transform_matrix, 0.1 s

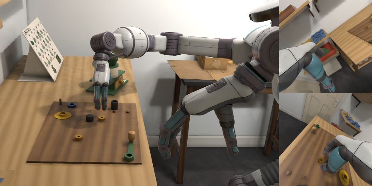R 789 -98 82, 0 0 -100, 12 99 0, 38, tips 21 29 153, 34 87 155, 9 88 154. L 547 602 289, 0 0 -100, -100 0 0, 119, tips 21 13 152, 30 -130 154, 6 -130 154. Base. Camera 715 1248 665, -5 -93 -37, -100 4 5
right matrix: -0.993 0.121 0.000 0.789 0.121 0.993 -0.004 -0.098 -0.001 -0.004 -1.000 0.082; gripper: 0.038; thumb: 0.021 0.029 0.153; index: 0.034 0.087 0.155; middle: 0.009 0.088 0.154
left matrix: 0.000 -1.000 -0.001 0.547 -1.000 0.000 0.002 0.602 -0.002 0.001 -1.000 0.289; gripper: 0.119; thumb: 0.021 0.013 0.152; index: 0.030 -0.130 0.154; middle: 0.006 -0.130 0.154
base: 0.000 0.000 0.000

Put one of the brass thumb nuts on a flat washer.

right matrix: -0.996 0.087 0.003 0.789 0.087 0.996 0.005 -0.086 -0.002 0.005 -1.000 0.062; gripper: 0.039; thumb: 0.021 0.028 0.153; index: 0.033 0.088 0.155; middle: 0.009 0.088 0.155
left matrix: 0.000 -1.000 0.001 0.546 -1.000 0.000 0.001 0.602 -0.001 -0.001 -1.000 0.289
